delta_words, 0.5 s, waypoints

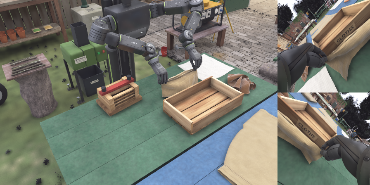R 94 749 1087, 7 99 -9, 59 -12 -80, 0, tips 16 44 100, 20 54 107, 3 42 103, -10 41 102, -23 43 92. L 300 749 1217, 6 99 -10, -48 11 87, 0, tips 17 -45 100, 18 -54 106, 4 -37 100, -10 -41 102, -24 -43 92. Base. Camera 858, -4 60 80, 100 6 0

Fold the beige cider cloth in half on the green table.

R left 4 up 5 away 6 tipaway 0t506536465i495463479m501489493r500500500l500501500 L left 4 up 5 away 6 tipaway 0t505466465i498536480m500505496r500500500l500500500 B453500501
